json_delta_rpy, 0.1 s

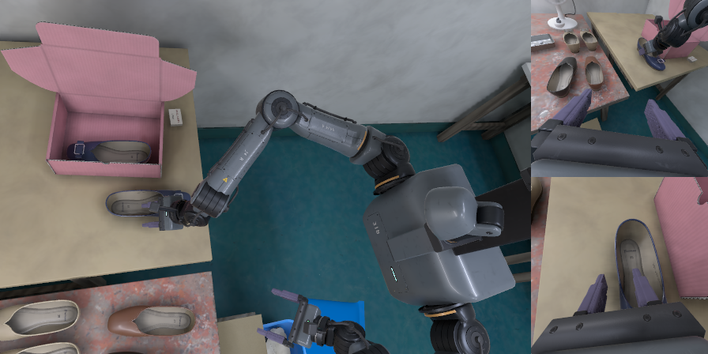R 687 -299 49, 61 -28 -74, -14 -96 24, 46. L 442 58 185, 66 -52 -54, -62 -78 0, 94. Base. Camera 719 7 1173, -34 -28 -90, -92 28 26

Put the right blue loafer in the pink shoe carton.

{"right": {"position": {"x": 0.8, "y": 0.0, "z": -0.4}}}
